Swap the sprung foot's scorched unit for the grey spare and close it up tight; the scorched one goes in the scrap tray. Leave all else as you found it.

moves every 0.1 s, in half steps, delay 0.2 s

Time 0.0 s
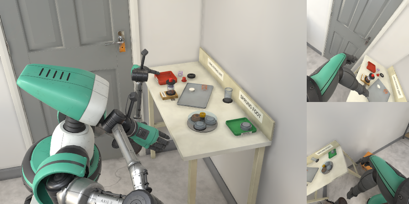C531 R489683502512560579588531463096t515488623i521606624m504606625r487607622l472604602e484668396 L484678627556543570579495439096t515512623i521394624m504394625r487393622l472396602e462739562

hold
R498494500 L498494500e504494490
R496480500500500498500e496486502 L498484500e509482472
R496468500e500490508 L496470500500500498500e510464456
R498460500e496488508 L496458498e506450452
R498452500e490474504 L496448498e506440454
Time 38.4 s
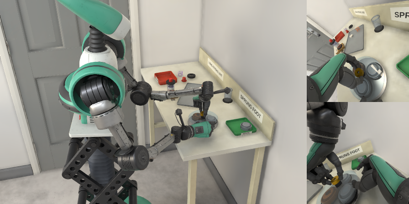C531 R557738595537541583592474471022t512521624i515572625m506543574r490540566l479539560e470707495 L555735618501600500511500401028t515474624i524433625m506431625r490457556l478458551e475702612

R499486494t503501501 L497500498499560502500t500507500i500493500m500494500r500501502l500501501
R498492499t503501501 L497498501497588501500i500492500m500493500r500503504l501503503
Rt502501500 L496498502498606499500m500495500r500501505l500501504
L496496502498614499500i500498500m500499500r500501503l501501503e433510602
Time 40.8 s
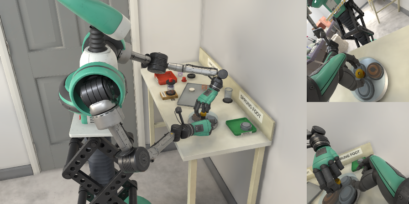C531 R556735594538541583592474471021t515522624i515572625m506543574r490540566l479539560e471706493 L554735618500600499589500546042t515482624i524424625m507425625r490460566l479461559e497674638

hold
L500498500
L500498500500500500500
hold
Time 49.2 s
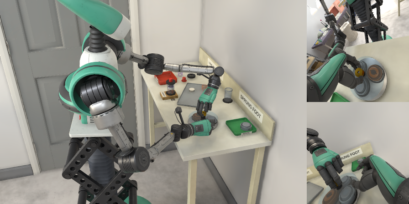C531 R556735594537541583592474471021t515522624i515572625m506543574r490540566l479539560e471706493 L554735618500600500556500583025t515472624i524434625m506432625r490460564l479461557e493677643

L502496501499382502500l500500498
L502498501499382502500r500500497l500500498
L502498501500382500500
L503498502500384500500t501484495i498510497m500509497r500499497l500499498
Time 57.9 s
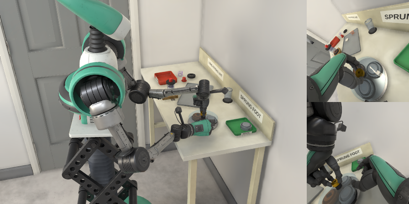C531 R556735594537541583592474471021t515522624i515572625m506543574r490540566l479539560e471706493 L555734618501600500508500400024t514474624i524435625m506435625r490457556l478458551e475702610

Lt502485496i498509498m500506498
Lt501484496m500507498
Lt501487496i498508498m500506498
Lt500495499i500503499m500502499
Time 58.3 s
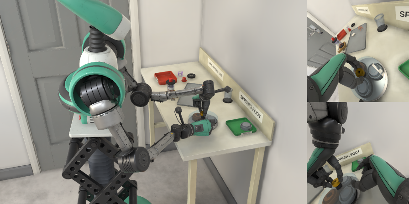C531 R556735594537541583592474471021t515522624i515572625m506543574r490540566l479539560e471706493 L554734618501600500517500402024t515473624i524434625m506434625r490457556l478458551e476701608

Lt500501500i501500500m500499500
L500502500t500501500i500499500
L500502500499506502500t500502500i500498500m500498500
L500500500500526500500t500502500i499497500m500497500e486512532
L500498500498552499500t500505500i500494500m500493500r500500501l500500501e470520559
L499498502498582499500t500506500i500493500m500493500r500501502
L499498504498604499500i500495500r500502506l501502505e437524592
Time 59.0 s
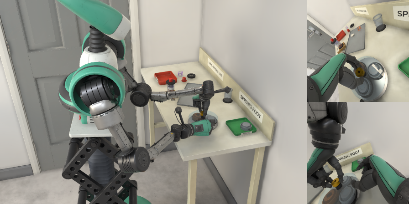C531 R556735594537541583592474471021t515522624i515572625m506543574r490540566l479539560e471706493 L554734618500600501511501401030t515476624i524431625m507432625r490457556l478458551e475702610

L501498503498614499500r500501504l500501503e436514611
L502498501498616499500l501503504
L502498501498618499500r500500502l501502503
L500498500497618498500e453472608
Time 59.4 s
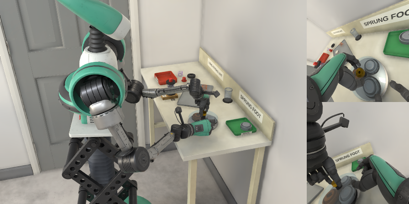C531 R556735594537541583592474471021t515522624i515572625m506543574r490540566l479539560e471706493 L554734618500600500438500421042t515481624i524425625m507425625r490459561l478460555e461706634

L500496500497618498500r500500502
L502494501497616498500r500500502l500500501
L502494501497616498500r500500502
L503496502497616498500r500500502l500499501
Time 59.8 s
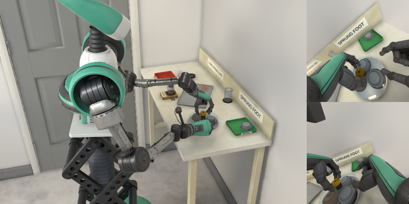C531 R556735594537541583592474471021t515522624i515572625m506543574r490540566l479539560e471706493 L554735618499600501401499483042t515482624i524425625m507425625r490459563l479462558e454702649

L503496502495616497500
L503494502495616497500r500501501l500499501
L503494499497616498500
L503496499497618498500
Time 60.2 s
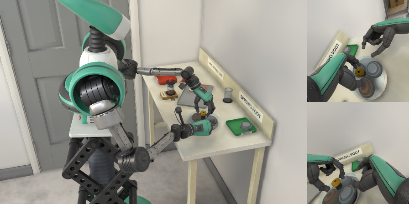C531 R556735594537541583592474471021t515522624i515572625m506543574r490540566l479539560e471706493 L554735618499600502421498561042t515482624i524425625m507425625r490459565l479461559e458691662

L502496497497618498500
L502496497498618499500
L499496497500618500500
L499498497500618500500
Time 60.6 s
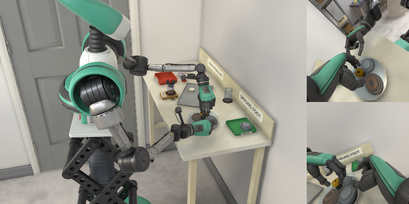C531 R556735594538541583592474471021t515522624i515572625m506543574r490540566l479539560e471706493 L554735618500600500492500600042t515482624i524425625m507425625r490460566l479461559e474685658

L498498499500618500500
L500496500500614500500
L502496501501592498500
L504496501503566499500
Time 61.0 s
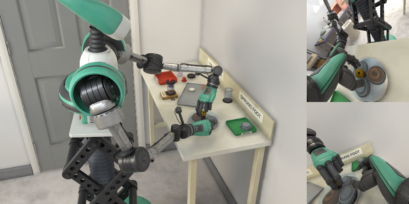C531 R556735594538541583592474471021t515522624i515572625m506543574r490540566l479539560e471706493 L554735618501600500568500573042t515482624i524425625m507425625r490460566l479461559e493676643

L502498501502536501500
hold
hold
hold
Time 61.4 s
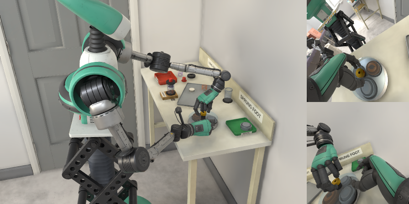C531 R556735594537541583592474471021t515522624i515572625m506543574r490540566l479539560e471706493 L554734618500600500595500531042t515482624i524425625m507425625r490460566l479461559e500671633

L502498501t500496500i500505500m500505500
L502500501501498498500t500490500
Li500505500
L502502501500498500500t500497500i500505500m500505500
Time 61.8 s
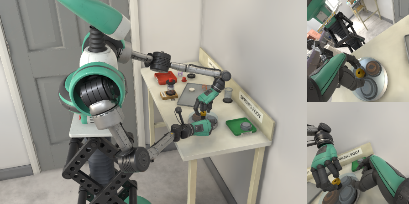C531 R556735594537541583592474471021t515522624i515572625m506543574r490540566l479539560e471706493 L555734618500600500595500531035t515478624i524428625m507428625r490460566l479461559e500670633

L502500501500498500500t500503500i500505500m500505500
L500500500500494500500t500497499i499502499m500501499
L500500500500472500500t501488497i499505498m499504498r500499498l500500498
L500500500500446500500t502480495i498508498m499508497r500500497l501500497
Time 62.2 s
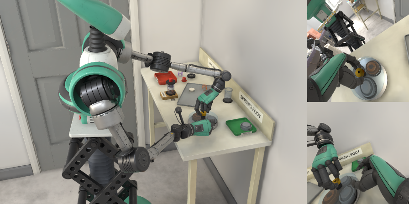C531 R556735594537541583592474471021t515522624i515572625m506543574r490540566l479539560e471706493 L555734618500600500595500532029t515476624i524432626m507432625r490460566l479461559e500670632

L500498500499418502500i499509498e462528561
L498498499499396502500t502482495i499510498m500509497r500500497l501499497
L498498499499386502500t501482495i499511497m500510497r500500497
L501498498500382500500l500500498
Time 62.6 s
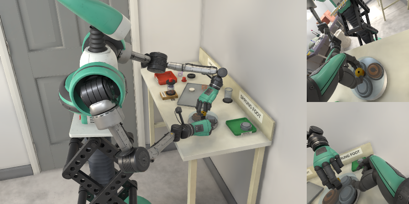C531 R556735594537541583592474471021t515522624i515572625m506543574r490540566l479539560e471707493 L555735618500600500565500576025t515472624i524433625m506432625r490460563l479461556e493676644

L503498499500382500500r500500497l500500498
L504498501499382502500
L503498502499382502500r500499497l500499498
L505498503500384500500
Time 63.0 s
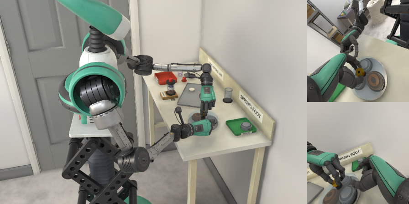C531 R556735594537541583592474471021t515522624i515572625m506543574r490540566l479539560e471707492 L554735618500600501498499600025t515472624i525433625m506432625r490460560l479460554e479684655

L505498503500386500500
L505498503500388500500r499499499l500499498
L503500502500388500500
L503500502503388499500
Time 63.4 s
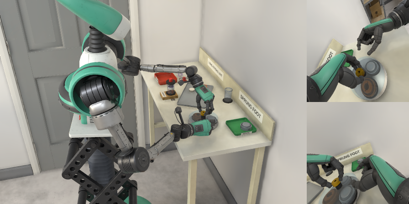C531 R556735594537541583592474471021t515522624i515572625m506543574r490540566l479539560e471707492 L554734618499600500426499567025t516472624i525434625m506433625r490459557l479459552e461688664

L503502502502386501500t501481494r500499499
L504502505503384502500
L504502505503382502500
L501502506503382502500
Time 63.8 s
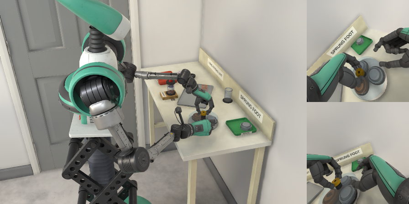C531 R556735594537541583592474471021t515522624i515572625m506543574r490540566l479539560e471707492 L554734618500600499400500494025t516473624i525434625m506433625r490458556l478458551e455695659

L501502506503380502500
L499502504504382505500t501479494i498507498m500507498r500499500
L498502503504388505500e568496401
L498502503504394505500
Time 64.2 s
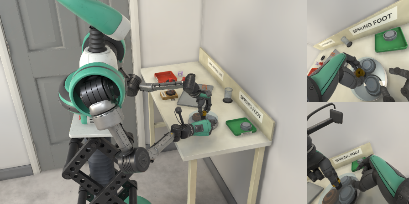C531 R556735594538541583592474471021t515522624i515572625m506543574r490540566l479539560e471707493 L555734618502600498438500422025t515474624i524436625m506435624r490458556l478458551e461704639

L498502503502408504500e549484393
L498502499502430504500e531486384
L496504495502456504500e518486407
L494504494502478504500t502480495i499505499m500506498
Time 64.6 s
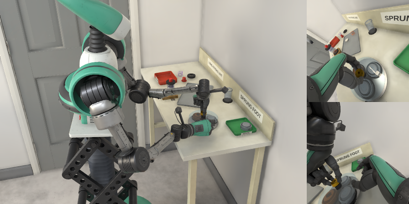C531 R556735594537541583592474471021t515522624i515572625m506543574r490540566l479539560e471706493 L555734619502600499503499400025t514474624i524436625m507434625r490457556l478458551e473703619

Lt502481495
Lt502482495i499507498
Lt502483495i499507498
Lt501491498i499504499m499504499
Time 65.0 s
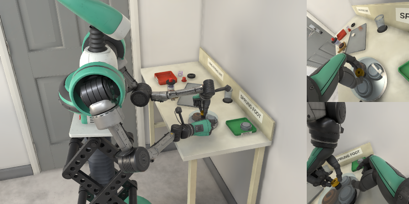C531 R556735594537541583592474471021t515522624i515572625m506543574r490540566l479539560e471706493 L555734619501600500518500402025t515473624i524434625m507433625r490457556l478458551e476701607

Lt500499500i499500500m500501500
L496504495501504503500t500501500i500499500m500499500
Lt500501500i500498500m500498500
L496502495499516502500t500501500i500498500m500497500e493508517
L497498498499538502500t499502500i500497500m500497500e481516550
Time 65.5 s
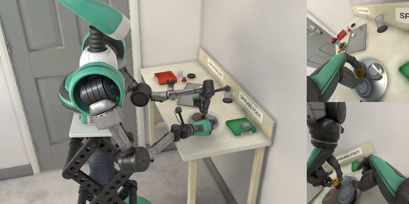C531 R556735594537541583592474471021t515522624i515572625m506543574r490540566l479539560e471706493 L555734619501600501517500401028t515475624i524433625m507432625r490457556l478458551e475701607

L497498501499566502500t500506500i500493500m500494500r500501502l500501501
L499498502500592500500t500506500i500493500r500500504l500502505e443526582
L499498502498608499500i500495500r500501505l500501504e436520604
L499498502498616499500i500499500r500501503l501502504
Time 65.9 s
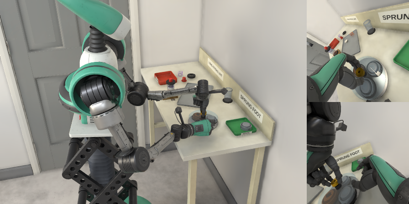C531 R556735594537541583592474471021t515522624i515572625m506543574r490540566l479539560e471706493 L554734618500600500484500401037t515479624i524427625m507427625r490458557l478459551e471704615

L502500501498618499500r500503504l501501504e442494610
L503498499498618499500r500502504l501501504
L502496501498616499500l500499503
L502496501497616498500r500500502l500500501
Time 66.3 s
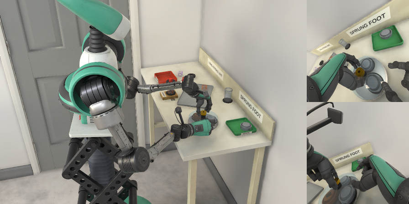C531 R556735594537541583592474471021t515522624i515572625m506543574r490540566l479539560e471707493 L554734618500600501417500445042t515482624i524425625m507425625r490460563l479461557e459706636

L502496501497616498500r500500502l500500501
L503496502497616498500
L503496502497616498500
L503496502497616498500
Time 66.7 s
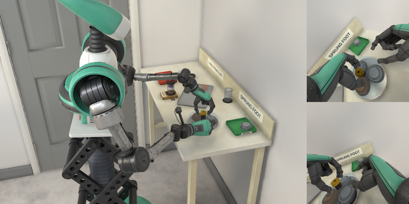C531 R556735594537541583592474471021t515522624i515572625m506543574r490540566l479539560e471707493 L554734618499600501403499524042t515482624i524425625m507425625r490460566l479461559e454698655

L503496502497616498500
L503496499496616499500
L502496497497618501500
L501496496498618499500
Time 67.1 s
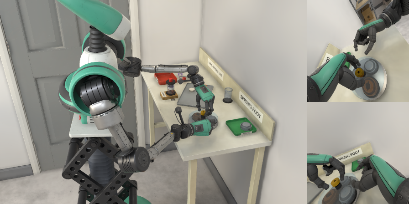C531 R556735594538541583592474471021t515522624i515572625m506543574r490540566l479539560e471707493 L554734618500600501452499588042t515482624i524425625m507425625r490460566l479461560e463689662

L501498496498618499500
L499498497500618500500
L498496499500618500500
L498496499500618500500
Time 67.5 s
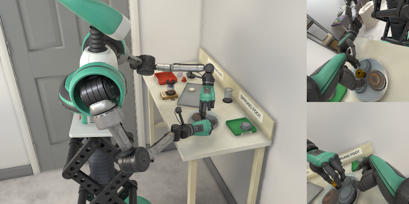C531 R556735594538541583592474471021t515522624i515572625m506543574r490540566l479539560e471707493 L554734618501600500533500594042t515482624i524425625m507425625r490460566l479461560e482683653

L500496500503606499500
L502496501503580499500
L501496503502548501500
L501498503502522501500
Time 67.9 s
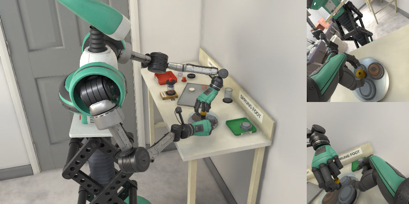C531 R556735594537541583592474471021t515522624i515572625m506543574r490540566l479539560e471707493 L554734618501600499590500544042t515482624i524425625m507425625r490460566l479461560e497673638

hold
hold
hold
L502500501t500495500i500505500m500505500
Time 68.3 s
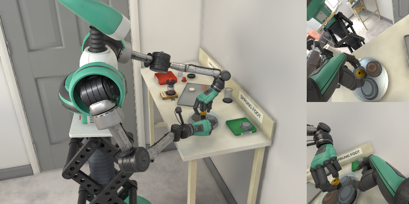C531 R556735594537541583592474471021t515522624i515572625m506543574r490540566l479539560e471707493 L554734618500600500595500530042t515482624i524425625m507425625r490460566l479461560e500671633

L503502502500498500500t500489500i500510500m500511500
L503502502t500496500i500501500m500501500
L503502502500498500500t501490498i499504499m499504499r500499498l500499498
Lt500501500i500504500m500501500r500499500l501500500
L501500503500494500500t500496499i500503499m500504499
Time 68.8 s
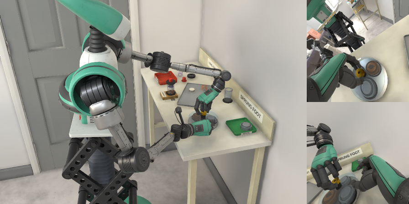C531 R556735594537541583592474471021t515522624i515572625m506543574r490540566l479539560e471707493 L555734619500600500595500531029t515475625i524432625m507432625r490460566l479461560e500670632

L499500502500472500500t501489497i500505499m500507498r500500498l500500499
L499500502500446500500t502480494i499508498m499510496l500500497
L499500502500418500500t503480494e461528563
L499498502500396500500i498508498m499510497r500500497l501499497
